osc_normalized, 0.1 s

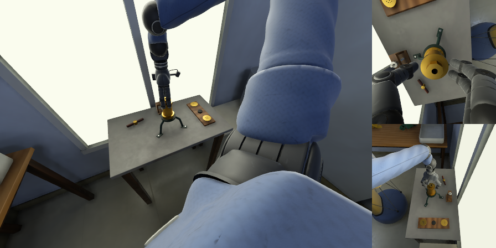R 580 -423 209, 0 0 -100, -77 64 0, 74, tips 0 -49 176, 15 47 178, -15 48 178. Base. Camera 108 -67 608, 47 -52 -71, -74 -67 0

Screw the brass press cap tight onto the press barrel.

[0.002, 0.002, 0.001, 0.005, -0.004, 0.289, 0.02, 0.000, 0.000, 0.000, 0.000, 0.000, 0.000, 0.000, 0.000, 0.000, 0.000, 0.000, 0.000]
